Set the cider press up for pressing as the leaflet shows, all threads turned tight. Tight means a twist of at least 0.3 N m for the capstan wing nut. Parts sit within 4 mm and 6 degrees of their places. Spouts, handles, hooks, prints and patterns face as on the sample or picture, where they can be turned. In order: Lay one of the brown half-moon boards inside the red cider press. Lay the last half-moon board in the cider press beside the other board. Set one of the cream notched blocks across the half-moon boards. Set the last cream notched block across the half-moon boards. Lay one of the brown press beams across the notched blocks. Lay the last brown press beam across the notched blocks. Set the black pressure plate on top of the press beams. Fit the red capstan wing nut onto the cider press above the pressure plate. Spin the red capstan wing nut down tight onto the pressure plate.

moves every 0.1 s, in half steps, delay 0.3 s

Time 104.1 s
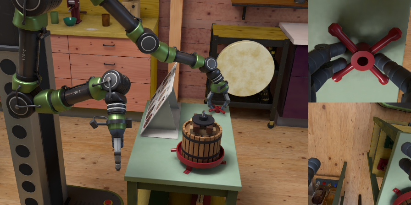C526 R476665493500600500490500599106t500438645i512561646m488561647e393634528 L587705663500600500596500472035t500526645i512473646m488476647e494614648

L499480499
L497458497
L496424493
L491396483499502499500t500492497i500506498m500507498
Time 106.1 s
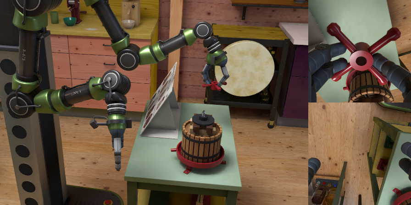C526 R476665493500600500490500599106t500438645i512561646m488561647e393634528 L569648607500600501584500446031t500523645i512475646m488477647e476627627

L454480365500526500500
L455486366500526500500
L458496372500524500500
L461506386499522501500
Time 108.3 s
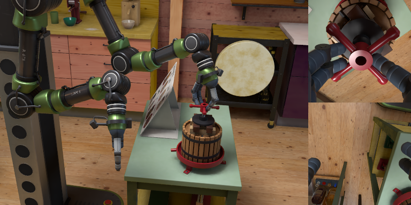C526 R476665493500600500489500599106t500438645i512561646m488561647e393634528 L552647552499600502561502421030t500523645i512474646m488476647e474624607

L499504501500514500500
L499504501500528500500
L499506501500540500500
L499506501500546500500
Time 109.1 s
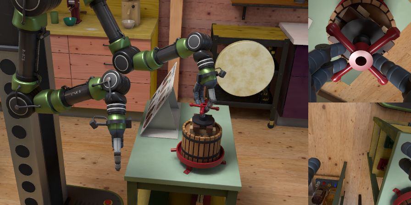C526 R476665493500600500490500599106t500438645i512561646m488561647e393634528 L552647552500600503540502408030t500523645i512474646m488477646e476623607

L500506500500524500500
hold
L499504501499506501500
hold
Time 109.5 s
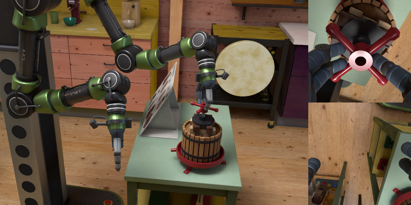C526 R476665493500600500489500599106t500438645i512561646m488561647e393634528 L552647552501600503517503401030t500523645i512474646m488476647e478622607

hold
L500506500t500493498
Lt500501502i500501501m500501501
Lt500518505i500486504m500485504
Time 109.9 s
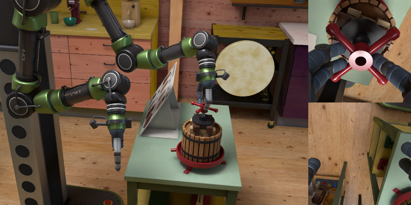C526 R476665493500600500490500599106t500438645i512561646m488561647e393634528 L552647552500600502513502401030t500523645i512474646m488476647e479621607

Lt500537505i500466504m500463504
Lt500547500i500463502m500458501
Lt500536496i500464496m500464496
Lm500479495
Lt500509497
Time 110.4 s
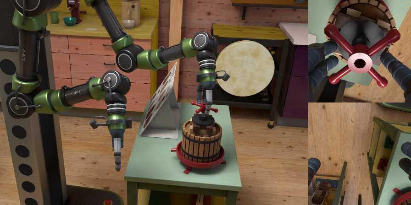C526 R476665493500600500490500599106t500438645i512561646m488561647e393634528 L553648552500600502513502401074t500546651i512454651m488455652e479621607

Lt500504499i500495499
L497498503501500499500
L497494506507500501500
L494486509514500503500
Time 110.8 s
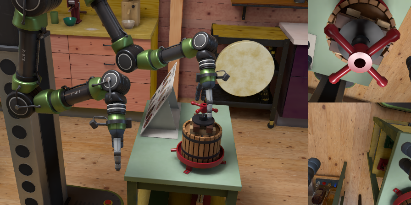C526 R476665493500600500490500599106t500438645i512561646m488561647e393634528 L552648552500600502513502401126t500574646i512427647m488427647e479621607

L492480514521500504500
L486476520530500504500
L482480524530500504500
L479482527525500503500
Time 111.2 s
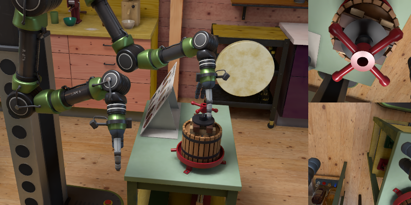C526 R476665493500600500490500599106t500438645i512561646m488561647e393634528 L552647553499600508513508401126t500575646i512426647m488426647e480621606

L475488526
L469494526507498501500
L458500534
L452500546
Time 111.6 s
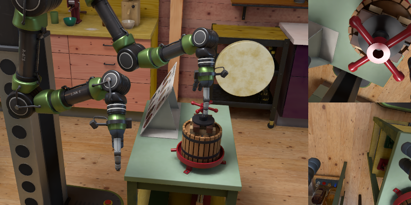C526 R476665493500600500490500599106t500438645i512561646m488561647e393634528 L549643558497597524513524404126t500575646i512426647m488426647e481619603

L461502565
L482500578t500499500
L512500579t500498500
L540500570
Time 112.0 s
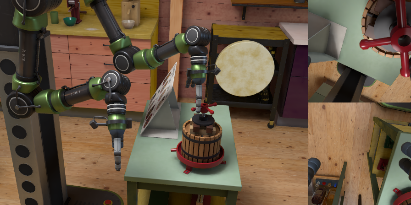C526 R476665493500600500490500599106t500438645i512561646m488561647e393634528 L542643564497597525513526404126t500576645i512426647m488426647e476622606

L563502545
L576502516t500498501
L575500484
L565500457
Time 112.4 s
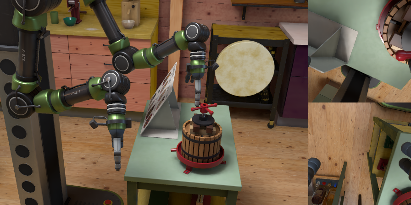C526 R476665493500600500490500599106t500438645i512561646m488561647e393634528 L545643577496597525513526404126t500575645i512426647m488426647e475625612

L539498435
L512498422t500502500
L478498425
L451500435t500503499
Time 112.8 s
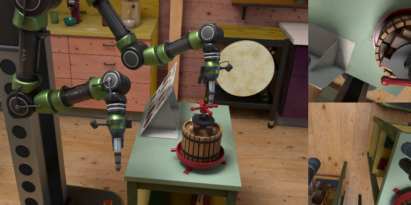C526 R476665493500600500489500599106t500438645i512561646m488561647e393634528 L558644574496596526513526404126t500573646i512426647m488426647e484619610

L429500461t500503499
L418500489
L422500525t500502499
L435500551
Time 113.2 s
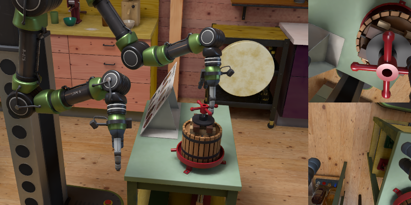C526 R476665493500600500489500599106t500438645i512561646m488561647e393634528 L554644561496596526513526404126t500574646i512426647m488426647e485616603

L462502572
L491502581t500499500
L523502576t500498501
L549500562t500497501
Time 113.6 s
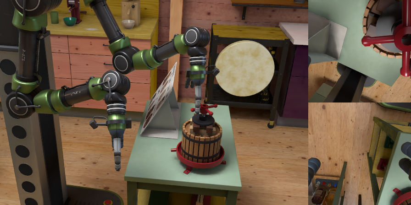C526 R476665493500600500490500599106t500438645i512561646m488561647e393634528 L542644565497597526513526404126t500577645i512426647m488426647e476623606

L568500536
L576500508t500497501
L572500475
L559498449t500499500
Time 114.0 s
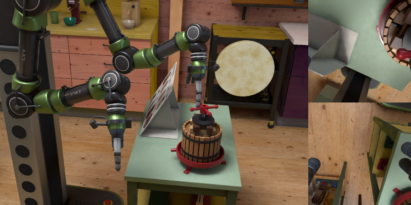C526 R476665493500600500490500599106t500438645i512561646m488561647e393634528 L546644577496597525513526404126t500576645i512426647m488426647e475625612

L529498428
L501498419
L468500427t500502499
L443500444t500503499
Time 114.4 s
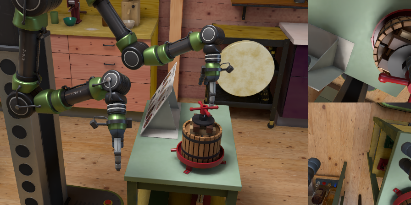C526 R476665493500600500489500599106t500438645i512561646m488561647e393634528 L559645572496596526513526404126t500573646i512426647m488426647e484619609

L426500472t500503499
L418500501t500503499
L425500533
L442500558
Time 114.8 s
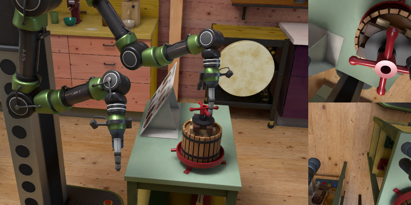C526 R476665493500600500489500599106t500438645i512561646m488561647e393634528 L553645560496596526513526404126t500574646i512426647m488426647e484617603

L472502577
L501502582
L532502573
L557500556t500498501
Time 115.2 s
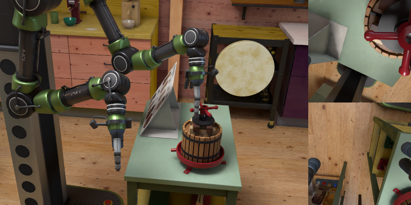C526 R476665493500600500490500599106t500438645i512561646m488561647e393634528 L541645566497597526513526404126t500577645i512426647m488426647e475624607

L572500526
L576500497t500497502
L569500464
L550498440
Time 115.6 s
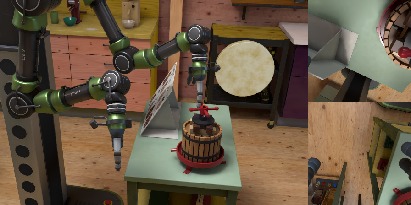C526 R476665493500600500490500599106t500438645i512561646m488561647e393634528 L547646578496597525513526404126t500577645i512426647m488426647e475625613

L521498425
L489498422t500501499
L458498431t500502499
L436500451
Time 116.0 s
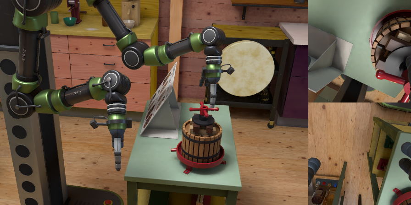C526 R476665493500600500489500599106t500438645i512561646m488561647e393634528 L559646571496596526513526404126t500573647i512426647m488426647e485618609

L422500482t500503499
L418500512t500502499
L430500543t500502499
L450502565t500501499
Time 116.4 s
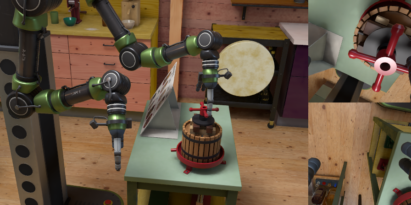C526 R476665493500600500489500599106t500438645i512561646m488561647e393634528 L552646560496596526513526404126t500574646i512426647m488426647e483618603

L482502578
L512502579t500499500
L543500568t500498501
L564500549t500497501
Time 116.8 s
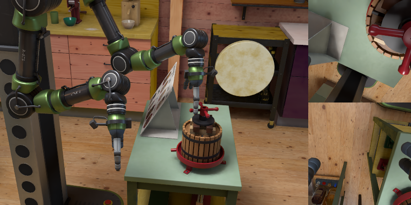C526 R476665493500600500490500599106t500438645i512561646m488561647e393634528 L541646567497597525513526404126t500577645i512426647m488426647e474625608

L576500516t500497501
L576500485t500497501
L562500454
L540498433
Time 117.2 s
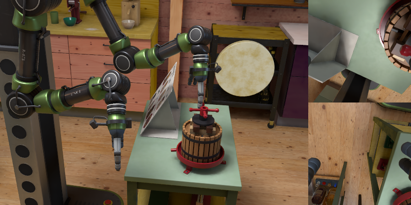C526 R476665493500600500490500599106t500438645i512561646m488561647e393634528 L549647578496597526513526404126t500576645i512426647m488426647e476625613

L508498424
L480498424t500501500
L450500440t500502500
L430500460t500503499
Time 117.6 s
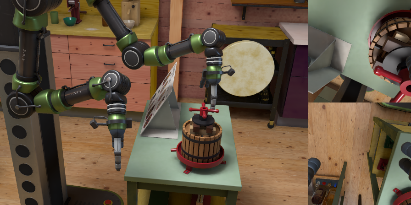C526 R476665493500600500489500599106t500438645i512561646m488561647e393634528 L559647570496596526513526404126t500573646i512426647m488426647e485618608

L419500494
L422500522t500502499
L438502551
L458502571
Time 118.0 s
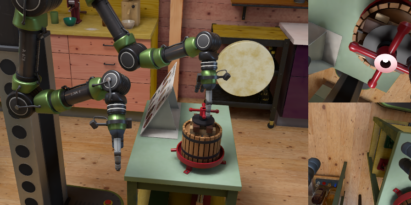C526 R476665493500600500489500599106t500438645i512561646m488561647e393634528 L551647560497597526513526404126t500574646i512426647m488426647e482618604

L489500579
L512500573
L527500555
L524500535t500498501
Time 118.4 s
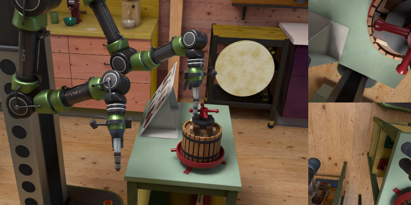C526 R476665493500600500490500599106t500438645i512561646m488561647e393634528 L541647568497597525513526404126t500577645i512426647m488426647e473625609

L517500517
L507498507t500498501
Lt500498501
hold
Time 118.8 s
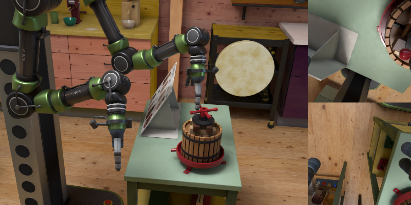C526 R476665493500600500490500599106t500438645i512561646m488561647e393634528 L545648577496597526513526404126t500576645i512426647m488426647e473626613

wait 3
L499500501
hold
hold
L510500507
L521500510
L531498508t500500499
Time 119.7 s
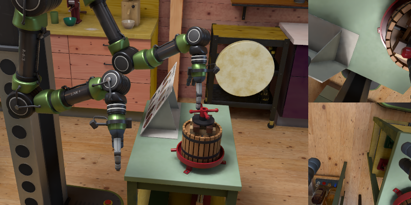C526 R476665493500600500490500599106t500438645i512561646m488561647e393634528 L545648578496597526513526404126t500574646i512426647m488426647e474626613

L531498505
L524498504
hold
hold
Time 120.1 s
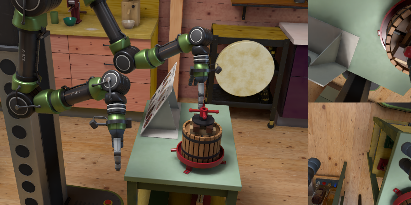C526 R476665493500600500490500599106t500438645i512561646m488561647e393634528 L548648579496597526513526404126t500575646i512426647m488426647e476625613

Lt500501501
hold
L504498501
L510498499
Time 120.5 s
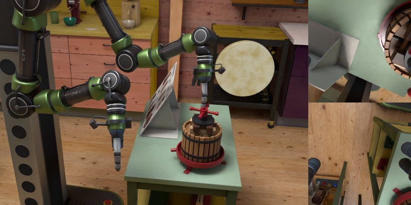C526 R476665493500600500490500599106t500438645i512561646m488561647e393634528 L551648579496596526511526404126t500574645i512426647m488426647e478623613

L517498497t500501499
L521498496
L525498494t500503498
L525498497
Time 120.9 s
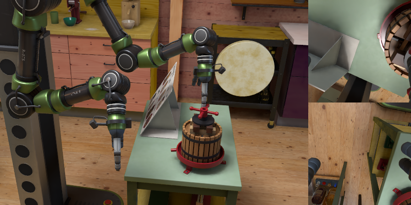C526 R476665493500600500490500599106t500438645i512561646m488561647e393634528 L551648579496597526511526404126t500574646i512426647m488426647e479623613

Lt500507497
L523500500500490494500
Lt500509496
Lt500510496
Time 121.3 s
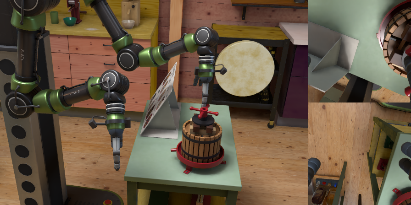C526 R475665493500600500490500599106t500438645i512561646m488561647e393634528 L552648578495596526508526404126t500570647i512426647m488426647e480622612

L518500498t500511495
L510498501t500511495
L501498504t500512495
L492498506t500512495
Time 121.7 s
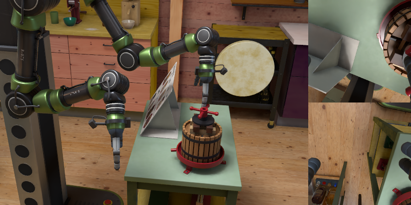C526 R475665493500600500489500599106t500438645i512561646m488561647e393634528 L552648578495596526506526404126t500571647i512426647m488426647e481622612

L484494504t500511495
L486480500t500509495
L489460500
L489436506497492497500t500505497
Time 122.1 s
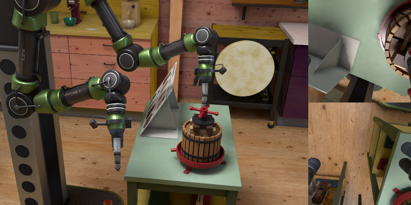C526 R476665493500600500489500599106t500438645i512561646m488561647e393634528 L552648579496596526508526404126t500575646i512426647m488426647e479623613

L482422519493488496500t500503498
L462424544484476490500t500495503
L443434570476464485500t500493504
L423450593473456485500t500493504
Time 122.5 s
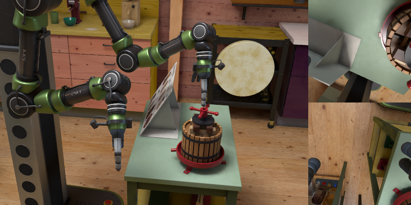C526 R476665493500600500490500599106t500438645i512561646m488561647e393634528 L550642580497597526512526404126t500583642i512426647m488426647e479623612

L415462604474452489500t500496502
L410474608479450496500
L412484607483450497500t500499500
L416496600489454500500
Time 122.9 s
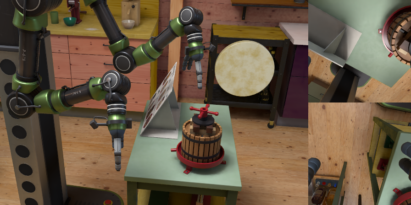C526 R476665493500600500489500599106t500438645i512561646m488561647e393634528 L542631590501599513532512406126t500577645i512426647m488426647e472628619

L423506590494460503500
L441514568497472506500
L461518546500482503500
L480514523
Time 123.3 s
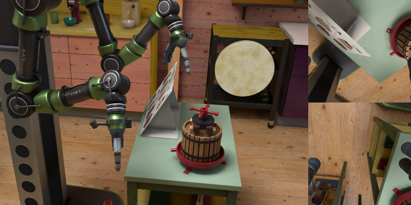C526 R476665493500600500490500599106t500438645i512561646m488561647e393634528 L526627608502600501558500419126t500575646i512426647m488426647e456634629

hold
hold
hold
hold
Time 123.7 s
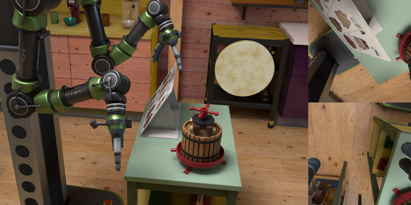C526 R476665493500600500490500599106t500438645i512561646m488561647e393634528 L518630618500600500569500428126t500575646i512426647m488426647e446636632

hold
hold
hold
hold
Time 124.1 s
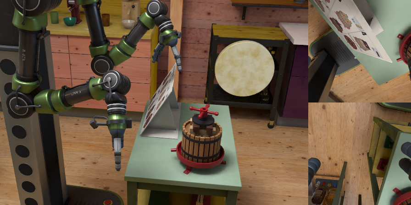C526 R476665493500600500490500599106t500438645i512561646m488561647e393634528 L518630618500600501569500428126t500575646i512426647m488426647e446636632

hold
hold
hold
hold
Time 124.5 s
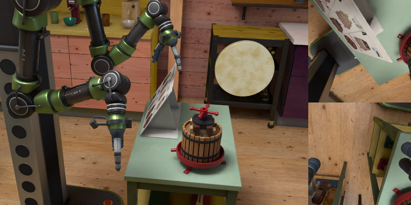C526 R476665493500600500489500599106t500438645i512561646m488561647e393634528 L518630618500600501569500428126t500575646i512426647m488426647e446636632

done
